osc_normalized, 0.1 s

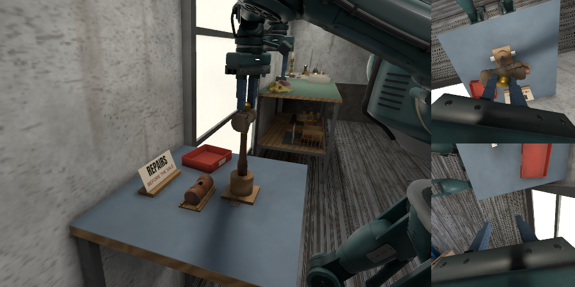R 409 -277 305, -1 0 -100, 100 0 -1, 54. L 423 23 256, 0 0 -100, 45 89 0, 26. Base. Camera 271 648 390, 32 -88 -35, -94 -35 2

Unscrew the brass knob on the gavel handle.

[0.000, 0.000, 0.000, 0.000, 0.000, 0.000, 0.03, 0.000, 0.000, 0.000, -0.003, -0.003, 0.355, 0.73, 0.000, 0.000, 0.000]
